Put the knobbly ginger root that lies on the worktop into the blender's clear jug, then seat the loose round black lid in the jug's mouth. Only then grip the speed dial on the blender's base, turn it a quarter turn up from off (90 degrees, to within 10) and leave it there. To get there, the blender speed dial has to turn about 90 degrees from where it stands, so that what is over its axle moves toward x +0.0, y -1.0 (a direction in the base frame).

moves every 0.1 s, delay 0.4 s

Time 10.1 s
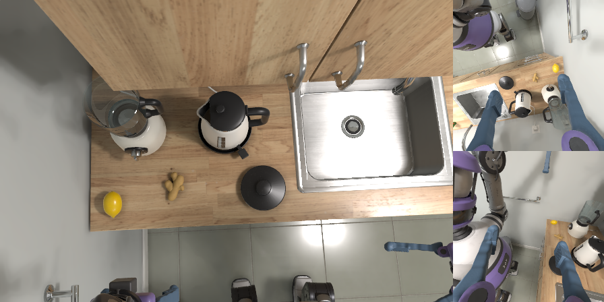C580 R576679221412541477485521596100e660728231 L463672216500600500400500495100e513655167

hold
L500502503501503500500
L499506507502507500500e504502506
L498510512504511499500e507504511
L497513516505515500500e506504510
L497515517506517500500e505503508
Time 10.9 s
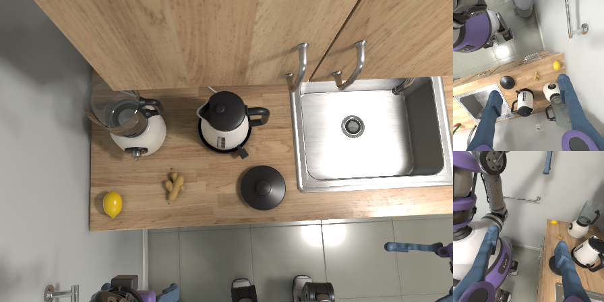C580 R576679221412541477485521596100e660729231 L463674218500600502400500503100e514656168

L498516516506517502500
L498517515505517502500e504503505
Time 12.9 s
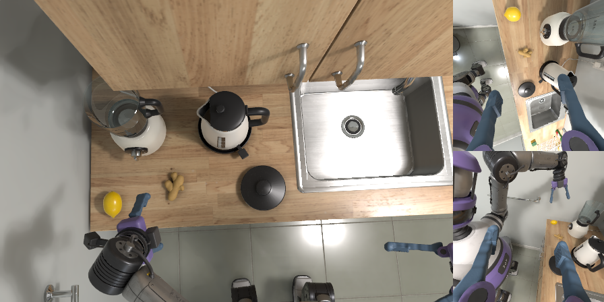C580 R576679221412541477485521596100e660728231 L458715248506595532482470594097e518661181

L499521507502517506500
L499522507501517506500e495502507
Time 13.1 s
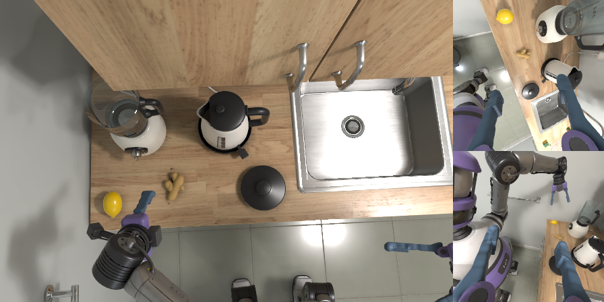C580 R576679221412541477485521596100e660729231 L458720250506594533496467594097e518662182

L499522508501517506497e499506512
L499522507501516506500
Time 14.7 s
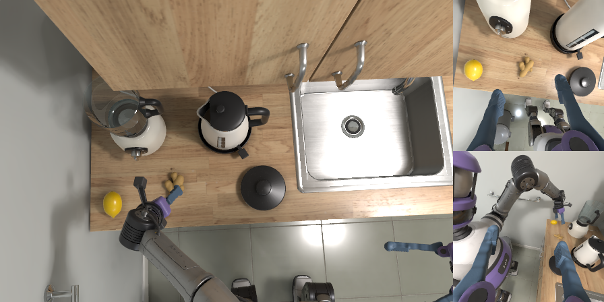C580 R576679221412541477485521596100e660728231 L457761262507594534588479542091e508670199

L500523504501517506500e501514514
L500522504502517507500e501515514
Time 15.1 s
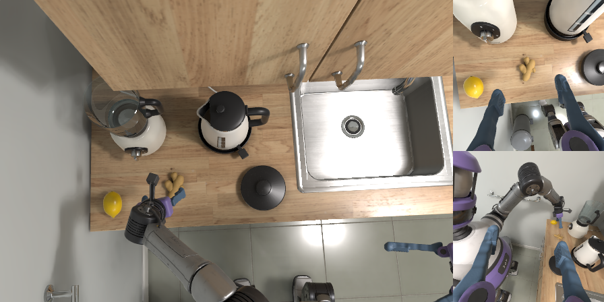C580 R576679221412541477485521596100e660728231 L457771264507594533598487517091e507674205

L500520503501515505500e501515512
L500516503501512504500e501512510
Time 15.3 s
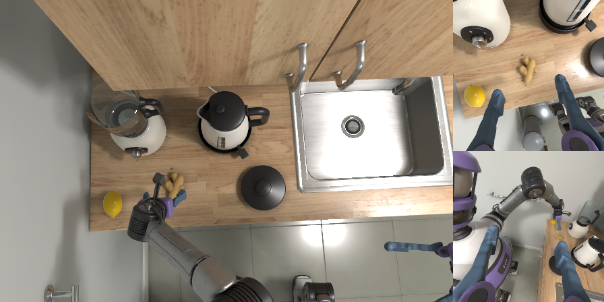C580 R576679221412541477485521596100e660728231 L457776265507594533600492504091e507678208

L501511502501508503500
L501506501500505502500
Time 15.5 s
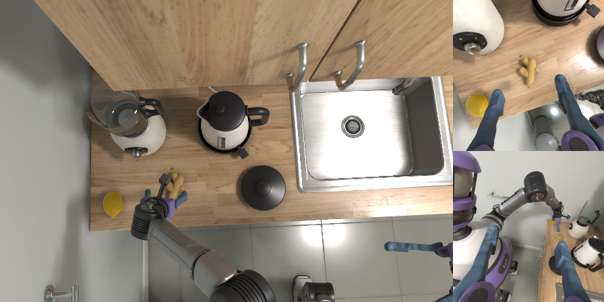C580 R576679221412541477485521596100e660729231 L457781266506594534599497490091e507681211

L500502500
hold
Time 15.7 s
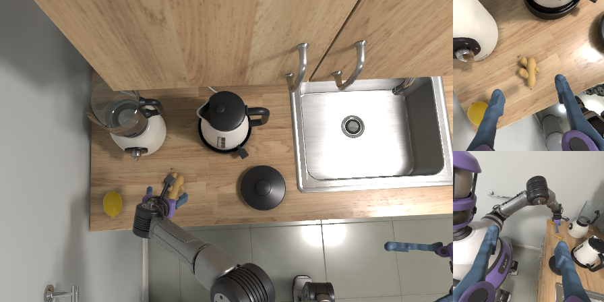C580 R576679221412541477485521596100e660728231 L457786266507594534598500480091e507685214

L500500500
hold
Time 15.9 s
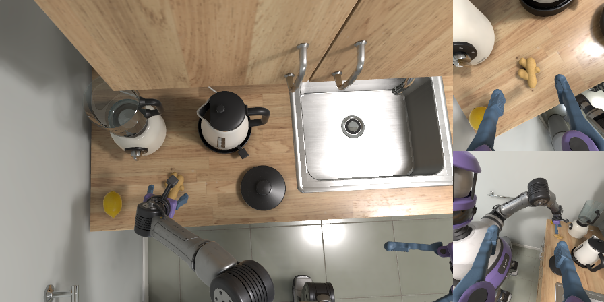C580 R576679221412541477485522596100e660728231 L457788267506594534597503475091e507686215

L500507502e500506504
L501518506501501500495e502517511
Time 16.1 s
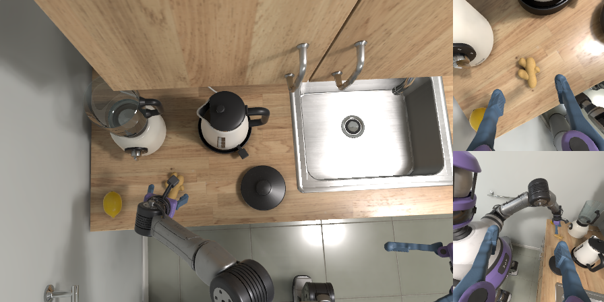C580 R576679221412541477485521596100e660728231 L457788267506594533596503473091e507687215

L502528510500503500500e500524515
L502535513500504500494e500532518
L502535513e501533517
L502531511501501500500e501528513
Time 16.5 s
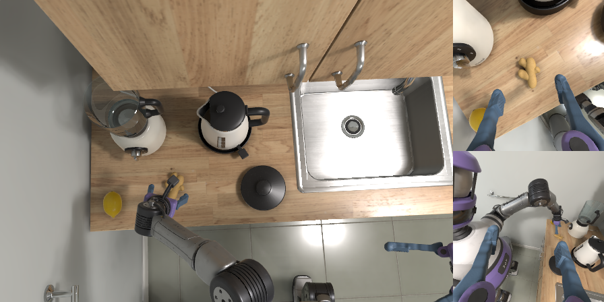C580 R576679221412541477485521596100e660729231 L457789267506594533596503474091e507688216

L502523508e504525510
L501517506e505520507
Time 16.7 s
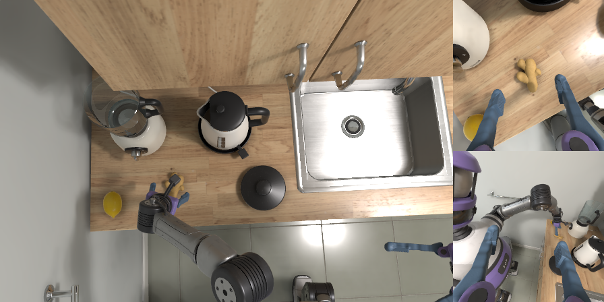C580 R576679221412541477485521596100e660728231 L457795269507594533596503471091e507693219

L502510504e502510503
L501504501
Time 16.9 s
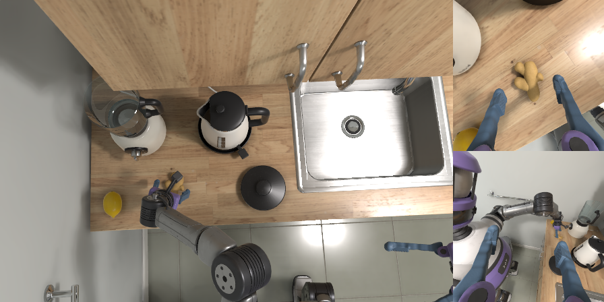C580 R576679221412541477485522596100e660728231 L458803272508594533595502469085e508701223

L500500500
L500499500500500500460
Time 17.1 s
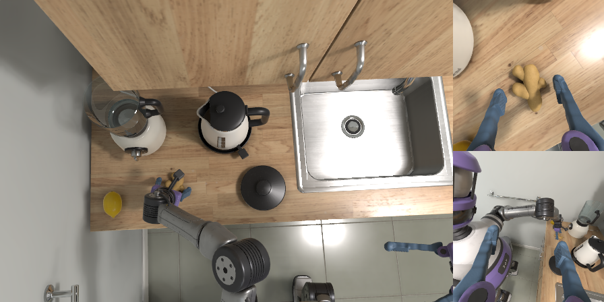C580 R576679221412541477485522596100e660728231 L458809274508594533595503469085e508706226

L500500500500500500460
L500500500500500500460
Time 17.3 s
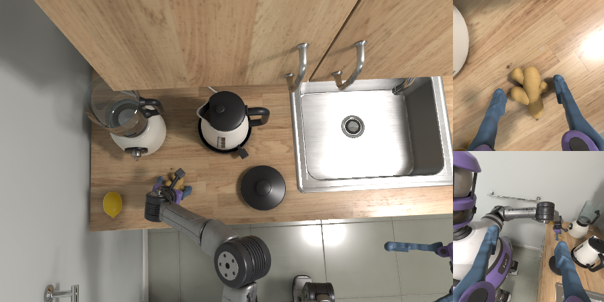C580 R576679221412541477485522596100e660729231 L459811275508594534595503469085e509709226

L500500500500500500460
L500500500500500500490
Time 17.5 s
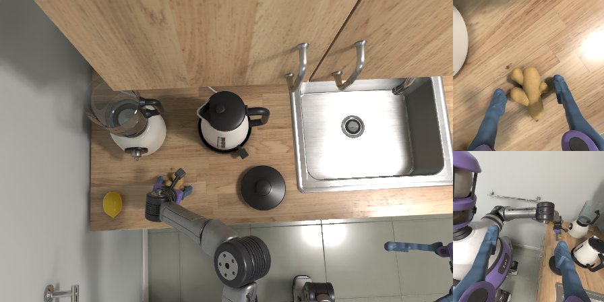C580 R576679221412541477485521596100e660729231 L459811275508594534595503469085e509709226

L500500500500500500490
L500500500500500500490
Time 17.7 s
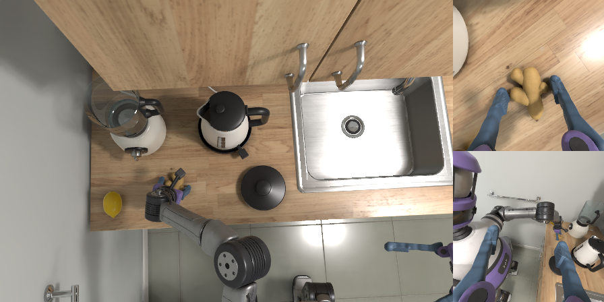C580 R576679221412541477485521596100e660728231 L459811275508594534595503469065e509709226

hold
hold
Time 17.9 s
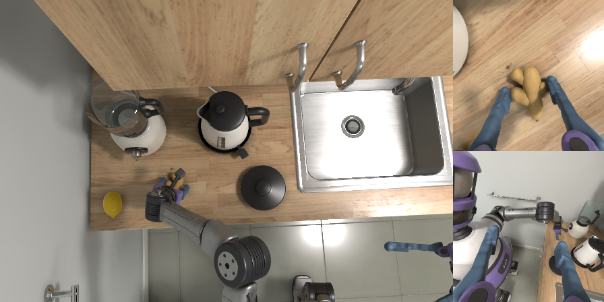C580 R576679221412541477485521596100e660728231 L459811275508594534595503469064e509709226

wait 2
L499488500
L499474501
L497461501502500500500
L495454501503499499500
L493450502503499499500
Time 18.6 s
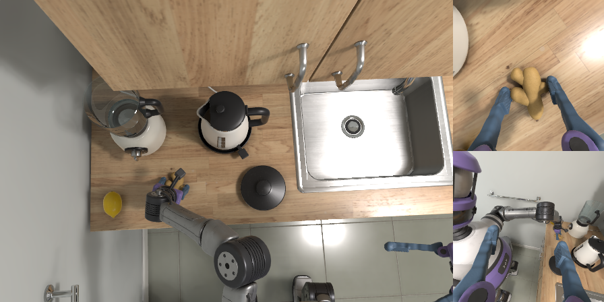C580 R576679221412541477485522596100e660729231 L459811275508594534595503469064e509709226

L491449503503499499500
L489448504505499498500
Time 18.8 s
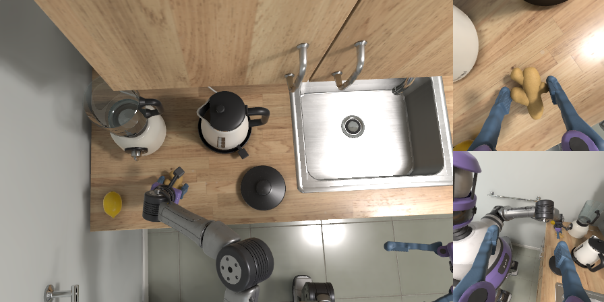C580 R576679221412541477485522596100e660728231 L458804276508594534595503469064e510706225

L487449504505499498500e492475486
L485450505506498498500
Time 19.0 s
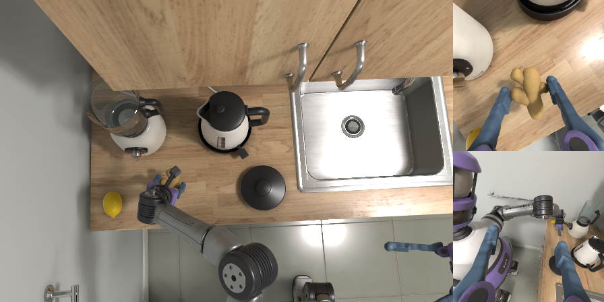C580 R576679221412541477485521596100e660729231 L457793276508593537595503470064e511700223

L484450506506498498500
L483451508507498498500
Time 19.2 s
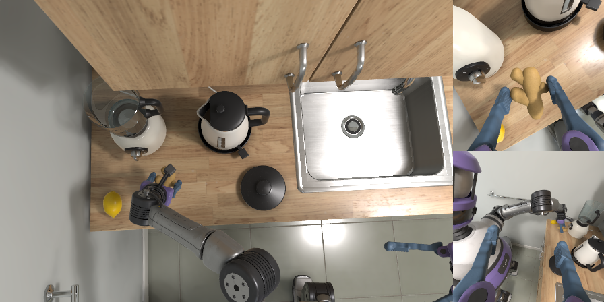C580 R576679221412541477485522596100e660729231 L455781277509591540596503471064e512695220

L482451509508498498500
L480452510508498498500
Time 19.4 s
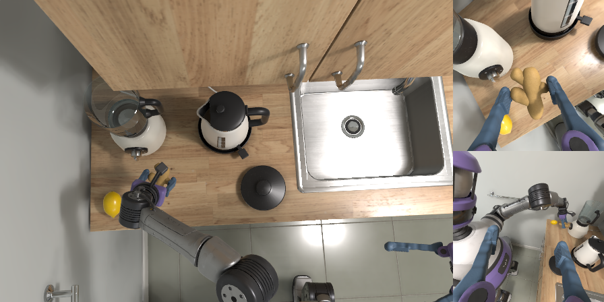C580 R576679221412541477485522596100e660729231 L452770278510590543596503472064e510690217

L479452512508498498500
L479453515509498497500
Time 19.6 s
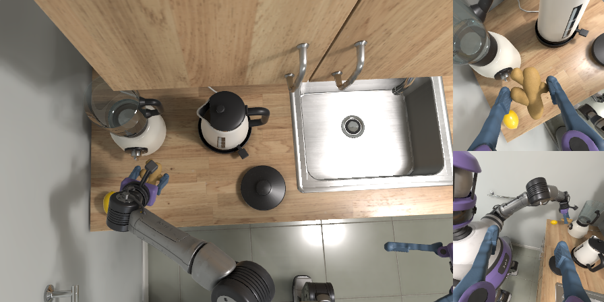C580 R576679221412541477485521596100e660729231 L448759279511587548596503474064e508685214

L479454517510498497500
L479456521511497497500
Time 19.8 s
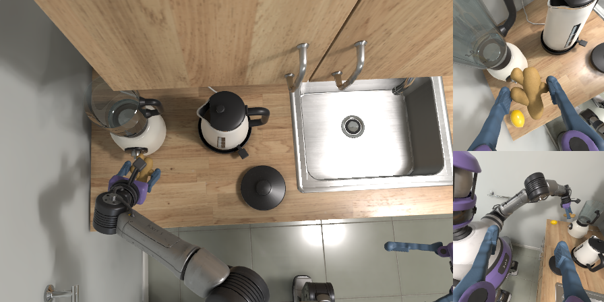C580 R576679221412541477485522596100e660729231 L444748281511584553597503475064e505682212

L479458525511497497500
L483464530511498497500
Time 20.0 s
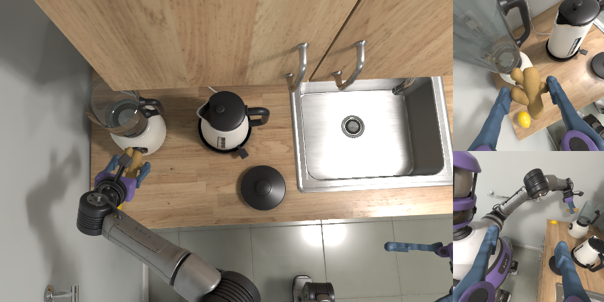C580 R576679221412541477485521596100e660729231 L439737284512580558597502477064e501680210

L487472531511498498500
L493481527508498498500
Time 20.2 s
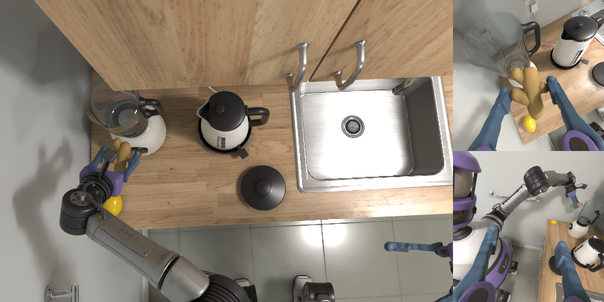C580 R576679221412541477485521596100e660729231 L434727288513575564598502479064e495678209

L497490519505498499500
L500495510503499500500
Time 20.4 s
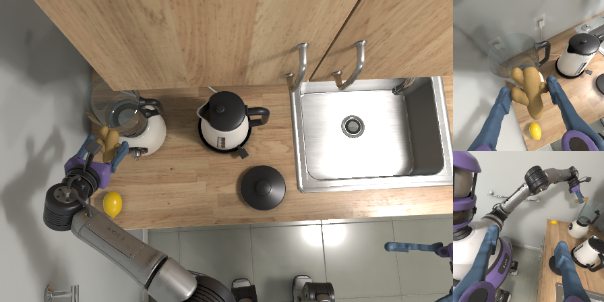C580 R576679221412541477485521596100e660729231 L430718294513570570598501481064e489679208

hold
L500500500
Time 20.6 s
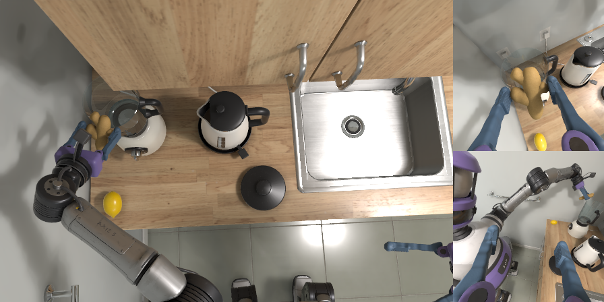C580 R576679221412541477485521596100e660729231 L428712301513564575598500482064e484681209

hold
L500500502
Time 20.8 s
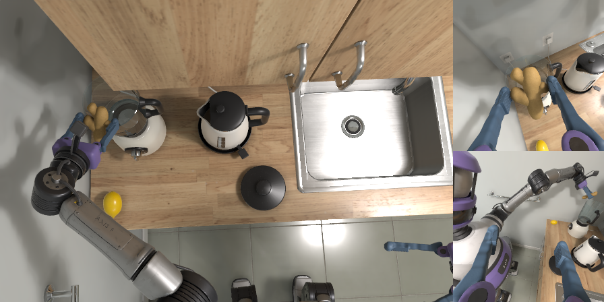C580 R576679221412541477485521596100e660729231 L427711304513562577599500483064e481683210

L501500511
L502501520499500500500
L502507528498500500500
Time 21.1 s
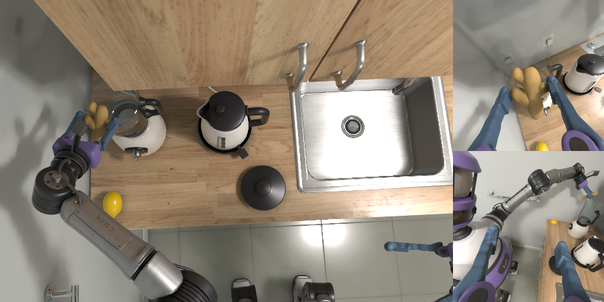C580 R576679221412541477485521596100e660728231 L427710305513562578599500483064e481683210

L503512532497499500500
L503518529498499500500
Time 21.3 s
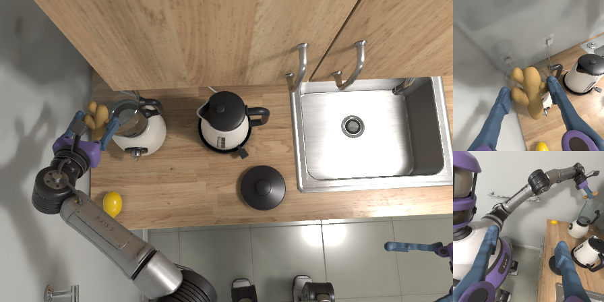C580 R576679221412541477485521596100e660728231 L427710305513562578599500483064e481683210

L504525523498500501500
L503527515498500501500
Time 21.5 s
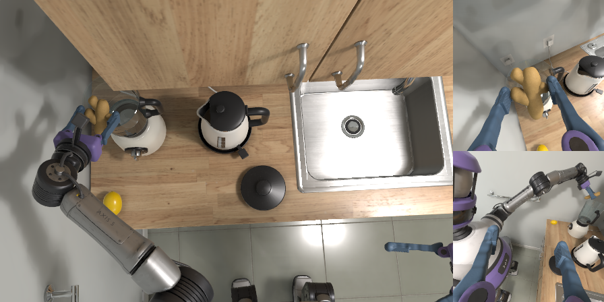C580 R576679221412541477485521596100e660728231 L428711309513562577599500483064e478687212

L502526508498499500500
L502521504
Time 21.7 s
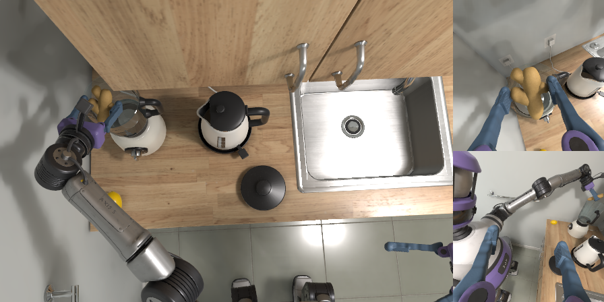C580 R576679221412541477485521596100e660728231 L429713316513565575599500484064e472695215

L502516501
L501510500499500500500
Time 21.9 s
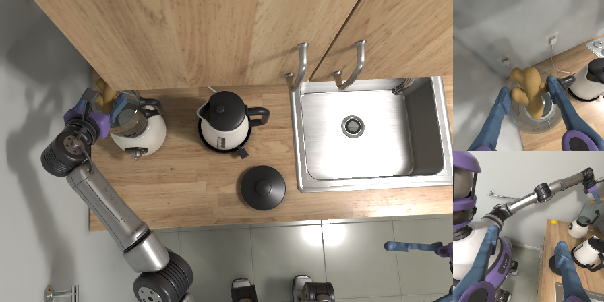C580 R576679221412541477485521596100e660728231 L429719322512566574599500484064e467703217

L501503500499500500513
hold
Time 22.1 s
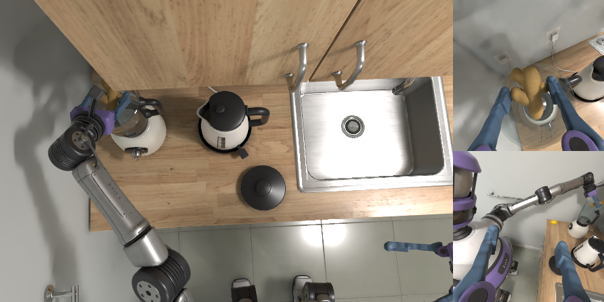C580 R576679221412541477485521596100e660728231 L430724323511567573599500484064e467706218

hold
hold
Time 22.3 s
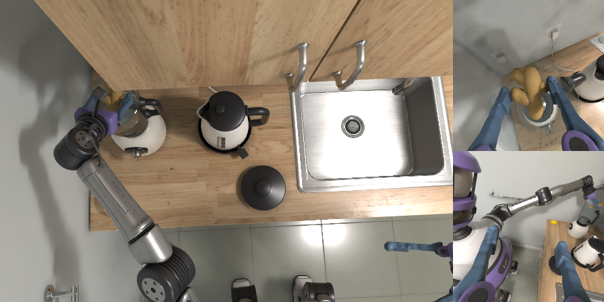C580 R576679221412541477485521596100e660728231 L430729324511567573599500485064e470706220

hold
hold
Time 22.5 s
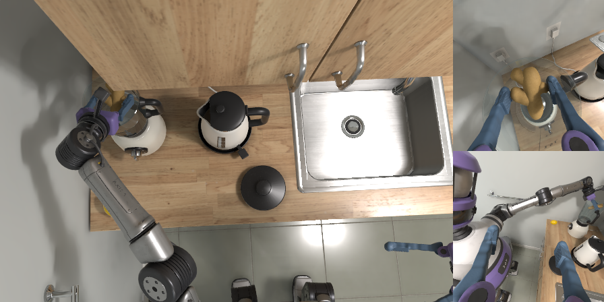C580 R576679221412541477485521596100e660728231 L430730324511568572599500485064e470706220

hold
L499492498500501500500
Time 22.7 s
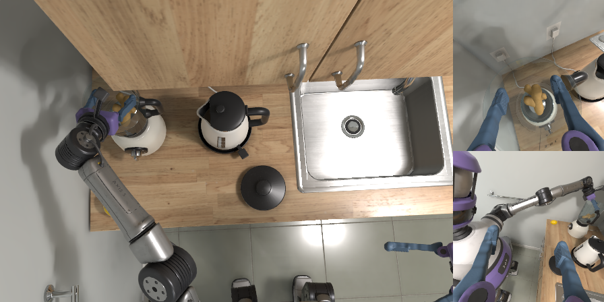C580 R576679221412541477485521596100e660728231 L430730324511568572599500485077e470706220

L498483495500502500500
L498477490501504500500
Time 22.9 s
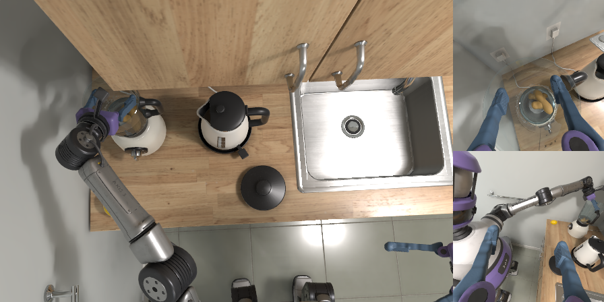C580 R576679221412541477485521596100e660728231 L430730324511568572599500485077e470706220

L500473485501506500500
L507471476501510500500
